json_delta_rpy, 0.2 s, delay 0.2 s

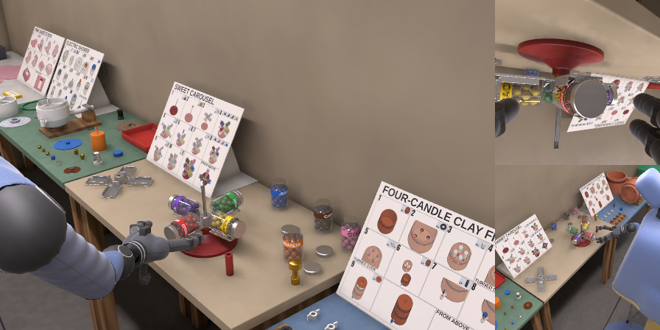R 580 -326 99, 77 57 -28, -59 81 0, 120, tips 0 -74 177, 15 69 178, -15 69 178. Base. Camera -6 -1582 899, 50 76 -41, 82 -57 -5

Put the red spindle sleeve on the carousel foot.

{"arm": {"position": {"x": 8.6, "y": -15.8, "z": 7.8}, "rotation": {"roll": -4.7, "pitch": 6.3, "yaw": -0.1}, "grip": 0.62, "thumb": {"thumb_x": 0.0, "thumb_y": 5.3, "thumb_z": 0.1}, "index": {"index_x": 0.0, "index_y": -6.6, "index_z": 0.0}, "middle": {"middle_x": 0.0, "middle_y": -6.6, "middle_z": 0.0}}}
